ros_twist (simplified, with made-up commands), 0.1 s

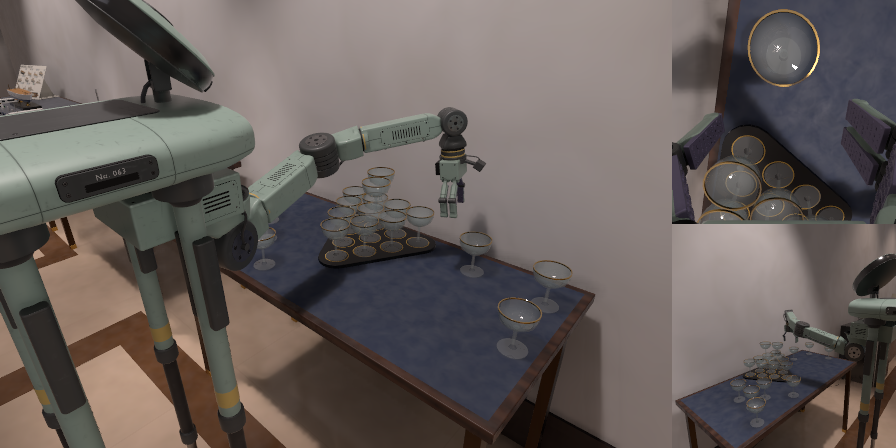R 864 -186 196, 3 -13 -99, -97 -24 0, 106. Base. Camera -186 -748 714, 64 63 -44, 69 -72 -3

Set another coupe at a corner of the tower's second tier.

twist: {linear: {x: 0.043, y: -0.157, z: -0.110}, angular: {x: -0.06, y: -0.01, z: 0.63}}
gripper: {position: 0.106}
cmd_vel: {linear: {x: 0.000, y: 0.000}, angular: {z: 0.00}}
